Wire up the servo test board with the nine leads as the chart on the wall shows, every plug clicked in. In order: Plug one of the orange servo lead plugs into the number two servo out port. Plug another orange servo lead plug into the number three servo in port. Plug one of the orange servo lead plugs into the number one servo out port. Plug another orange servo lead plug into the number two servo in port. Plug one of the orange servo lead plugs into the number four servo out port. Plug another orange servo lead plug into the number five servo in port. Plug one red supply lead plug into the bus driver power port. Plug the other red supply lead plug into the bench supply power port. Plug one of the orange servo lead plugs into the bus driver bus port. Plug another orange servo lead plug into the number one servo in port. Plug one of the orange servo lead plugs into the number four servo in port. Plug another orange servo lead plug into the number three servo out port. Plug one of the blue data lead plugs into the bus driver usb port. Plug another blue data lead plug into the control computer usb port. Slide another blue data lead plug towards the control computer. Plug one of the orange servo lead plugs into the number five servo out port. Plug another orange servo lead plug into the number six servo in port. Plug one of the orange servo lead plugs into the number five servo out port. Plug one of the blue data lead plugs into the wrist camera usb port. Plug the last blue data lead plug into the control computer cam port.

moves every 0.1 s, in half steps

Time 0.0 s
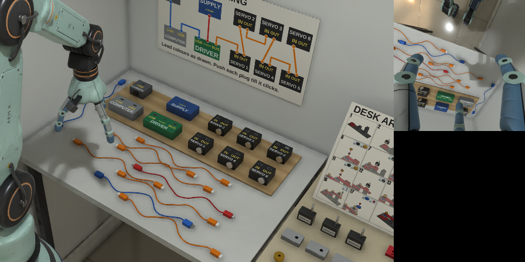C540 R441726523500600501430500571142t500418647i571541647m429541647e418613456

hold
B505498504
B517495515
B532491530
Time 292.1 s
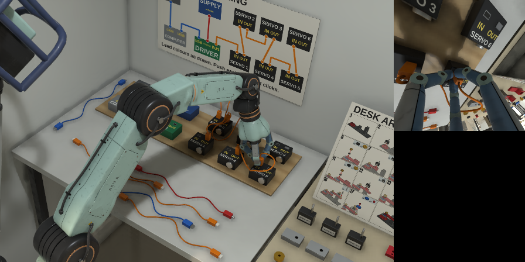C540 R561773545532593482573464442017t500479644i512491643m487494643e478697501

R500502500t500507500
R499500502
R495498504t500504499
R490494508t500504499
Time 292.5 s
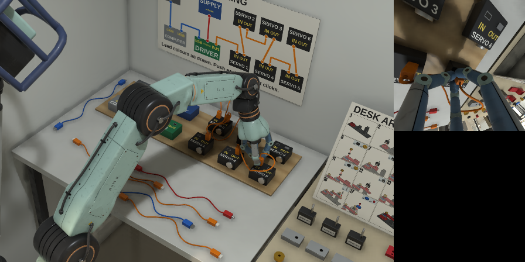C540 R560773545532593482573464442013t500484644i512493644m487495644e478697501

R483488513i497499499m504498498
R478482517i496498498
R477464514502500504500t500499500i500501500m501501499
R478444510506500509500t500497501i508508501m493508502
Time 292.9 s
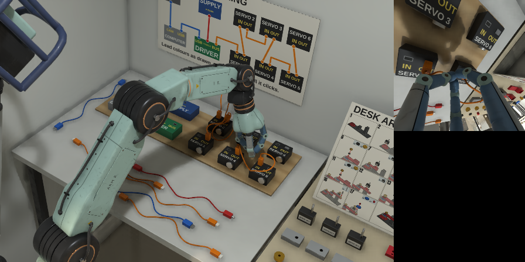C540 R556767548530594483574466442011t500485644i512493643m489495643e475695500

R466428505513500517500t500496502i507513502m493511503
R452424501519498526500t500496502i505514502m494512503
R438432497521498531500i502510502m497509502
R423444495522498532500t500498501
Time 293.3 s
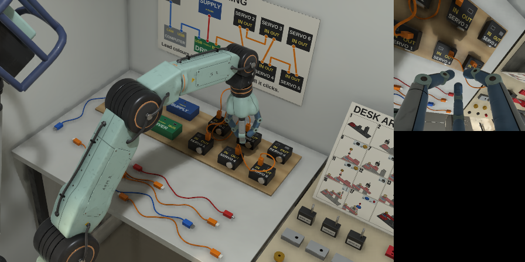C540 R544752549512599497579488439022t500481646i517508646m483508646e472690495

R414462492522498532500i501503501
R407478488522498532500m500502501
R408492486522498532500
R406502485521498534500
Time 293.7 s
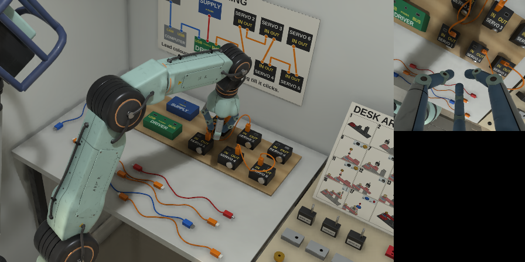C540 R523748547490599514579516441025t500480646i518510646m482510647e463682486

R405514482521498534500
R408522481522498532500
R410530482522498532500
R412538484521498534500
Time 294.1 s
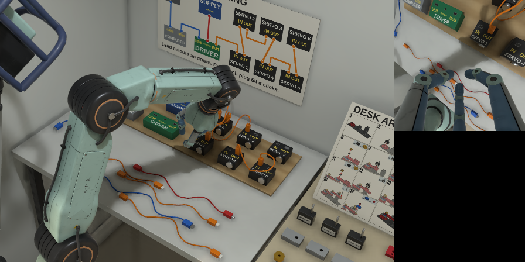C540 R503753544468590529573543448025t500480646i518510646m482511647e455677479

R416546484521496534500
R421552484520496533500
R424562486520498533500
R430570488521498534500
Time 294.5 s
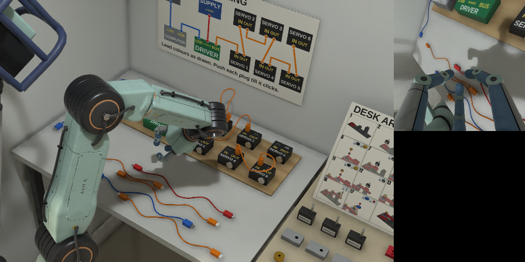C540 R485765542447574541561567458025t500480646i518510646m482511647e453677477

R444572492519498530500
R458570496517498527500
R472556499511498516500
R486536501
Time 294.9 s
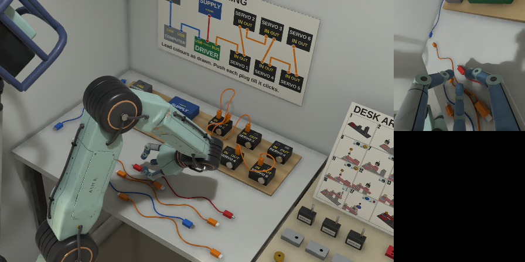C540 R477778541436560547550580467025t500480646i518510646m482511647e461680482

R493520500
R498506499500500500500
hold
R500500500
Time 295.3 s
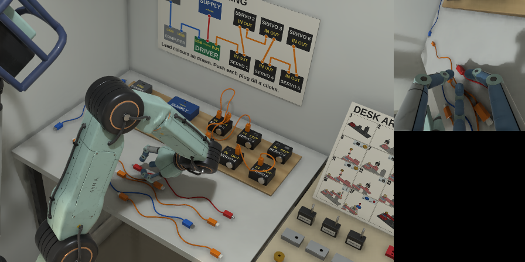C540 R476779541436560547550580467025t500480646i518510646m482511647e463681483

R499502502
R490506508
R480510514
R475512515
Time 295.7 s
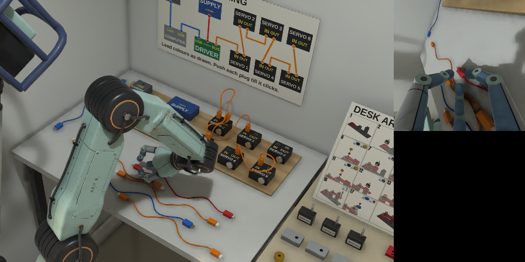C540 R473781543435560547550580467025t500480646i518510646m482511647e462681484

R477512514
R485516509
R492518505
R497514501
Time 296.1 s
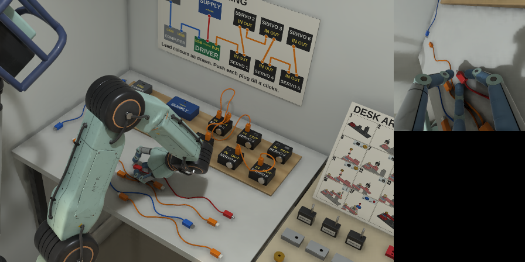C540 R471784545436560547550580467024t500480646i518510646m482509646e463682485

R500508500500498500500
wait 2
R497504501i500503501m500504501
Rm500505501
Rt500505500i496500501m504501501
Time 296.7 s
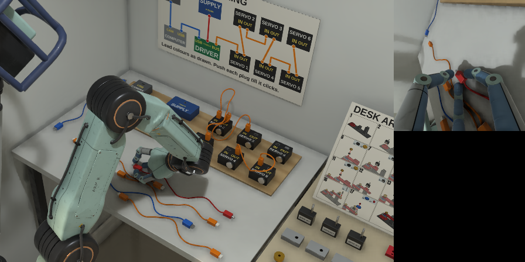C540 R471784545435560547550580467023t500480646i518508646m483507646e463682485

R499506502
Rt500505500i495499500m505500500
R499506502t500505500i495499500m506500500
R498508499t500505500i495499500m506500500
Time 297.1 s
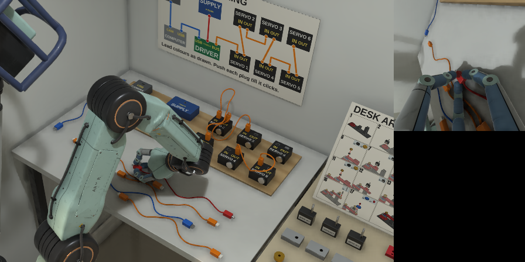C540 R471785545435560547550580467013t500486646i514506646m486505647e464682486

R498510499t500505500i500502500m501503500
R499510502t500505500
R499512502t500505500
R497514501t500505497i491500497m510500497
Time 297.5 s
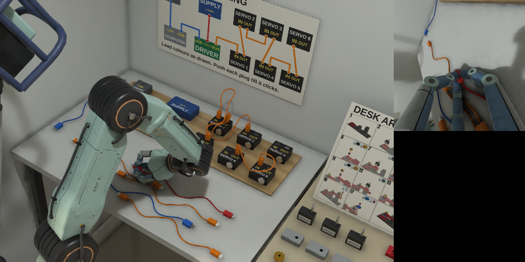C540 R471786545435560547550580468009t500490647i514503645m487502646e464683486

R497516501t500511493i483496492m517496492
R497516501t500507495i488499496m512499496
R496516502t500508496
R496514502t500509496m512501496
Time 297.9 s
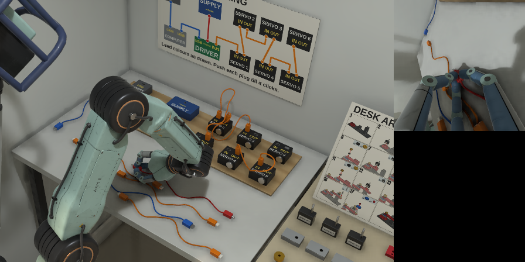C540 R471786545435560547550580468009t500488647i513500645m488499645e465683486

Rt500511495i488500495m513501495
Ri486500495m514500494
Rt500512494i485499494m515500493
Rt500513494i484498493m516499493
Rt500498499
Rt500488500
Rt500490498
Rt500489498i484501493
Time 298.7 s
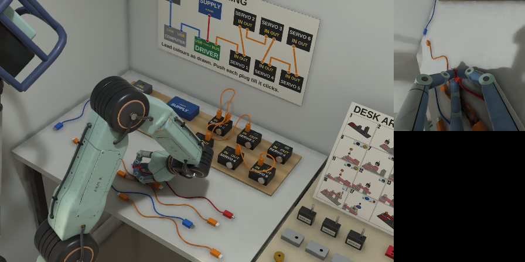C540 R471787545435560547550580467015t500479646i512497644m488495644e465683487

R496508502t500498500i485502494m516503494
Rt500504501
hold
hold
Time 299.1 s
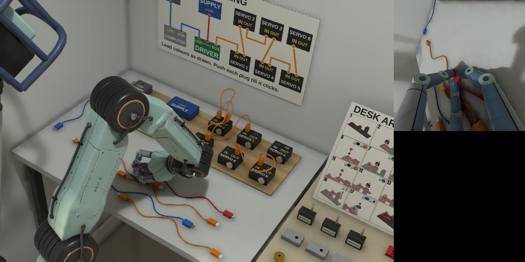C540 R471787545435560547551580467015t500480646i512497644m488495644e465683487

hold
hold
Rt500504500i499510502m502511502
hold
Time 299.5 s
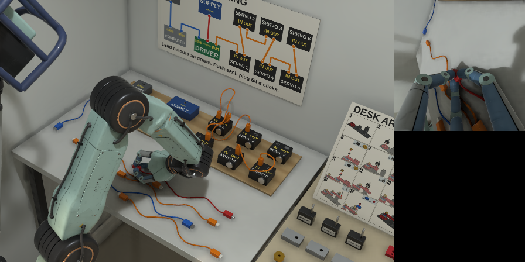C540 R471787545435560547551580467013t500482646i513497644m487496645e465683487

Rt500504500
Rt500505498i491505499m510505498
Rt500515492i478497489m523497488
Rt500524485i468491477m534491476
Rt500525484i465490474m536490473
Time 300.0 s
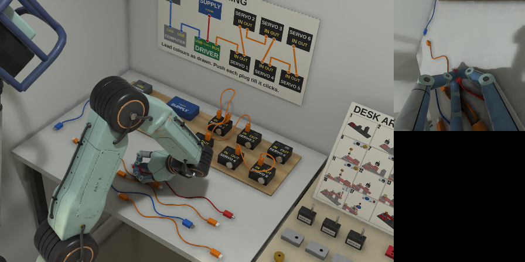C540 R471787545435560547550580467009t500487645i512497644m489496644e465683487

Ri466490474m535491473
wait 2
Rt500491500
Rt500487500
Rt500488499i466491475m535492474
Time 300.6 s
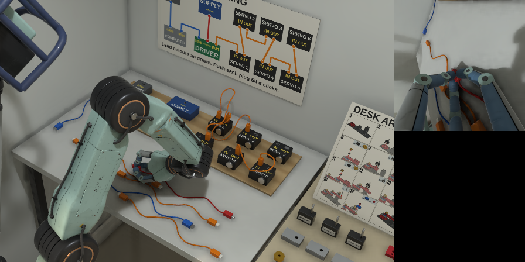C540 R471787545435560547550580467016t500480644i512494643m488491643e465683487

Rt500490499i467495476m535497476
Rt500498500m534500478
Rt500505501
hold
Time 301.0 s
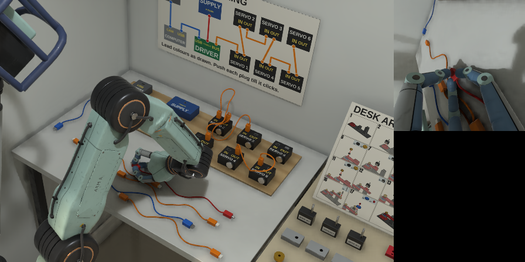C540 R471788545435560547551580467021t500474644i512493643m489489642e465683487

hold
Rt500507500
Rt500512498
Rt500516496
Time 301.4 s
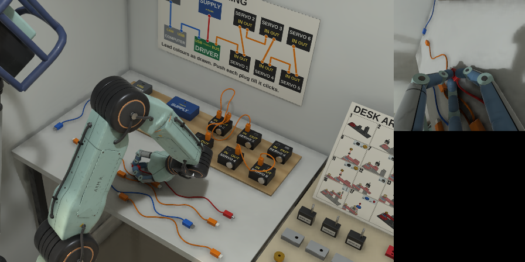C540 R471788545435560547551580468018t500479646i512493643m489489643e465683487

Rt500519493
R500502500t500520491
R500494500t500519488m534497476
R500484500
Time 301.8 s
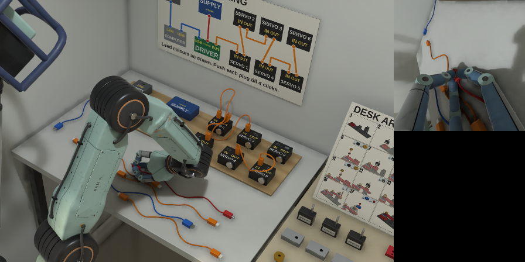C540 R471787545435560547550580468011t500485645i512497644m489493644e465683486

R500474500
R500468500
R500466500
R502464501
